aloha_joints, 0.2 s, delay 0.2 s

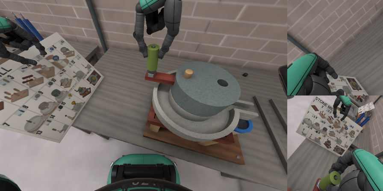R joints 92 36 -44 117 98 -92 10, 400 -23 340, -7 3 -100, 33 95 0, 19, tips 16 27 125, 23 62 126, 7 61 125, -10 43 56, -22 42 51. L joints 18 57 35 129 82 -88 1, 448 330 295, 23 -11 -97, -88 41 -26, 13, tips 15 -27 124, 15 -68 125, 7 -43 74, -10 -40 66, -22 -39 59. Torso joints 161. Base. Head 0 42. Camera 181 0 470, 57 0 -82, 0 -100 0
[0.308, 1.003, 0.615, 2.251, 1.436, -1.529, 0.017, 0.14, 0.015, -0.027, 0.124, 0.015, -0.068, 0.125, 0.007, -0.043, 0.074, -0.010, -0.040, 0.066, -0.022, -0.039, 0.059, 1.610, 0.623, -0.770, 2.034, 1.708, -1.603, 0.182, 0.20, 0.016, 0.027, 0.125, 0.023, 0.062, 0.126, 0.007, 0.061, 0.125, -0.010, 0.043, 0.056, -0.022, 0.042, 0.051, 0.161, 0.000, 0.000, 0.000, -0.001, 0.734]

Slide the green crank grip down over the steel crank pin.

[0.307, 1.003, 0.616, 2.251, 1.435, -1.529, 0.017, 0.14, 0.015, -0.027, 0.124, 0.015, -0.067, 0.126, 0.007, -0.043, 0.074, -0.010, -0.040, 0.066, -0.021, -0.039, 0.059, 1.583, 0.635, -0.776, 2.052, 1.692, -1.587, 0.174, 0.04, 0.019, 0.048, 0.119, 0.021, 0.048, 0.121, 0.006, 0.055, 0.123, -0.010, 0.043, 0.056, -0.021, 0.041, 0.052, 0.161, 0.000, 0.000, 0.000, 0.002, 0.734]
